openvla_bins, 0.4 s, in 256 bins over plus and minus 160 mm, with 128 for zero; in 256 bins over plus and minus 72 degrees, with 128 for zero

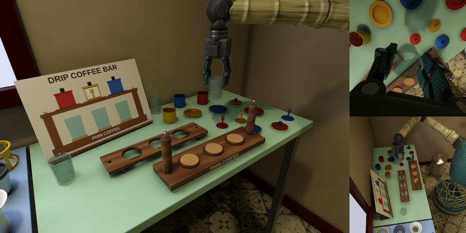R 153 -134 772, 4 89 46, 87 19 -45, 54. Camera 433, -3 -89 -45

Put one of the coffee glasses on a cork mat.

145 165 69 127 114 121 112
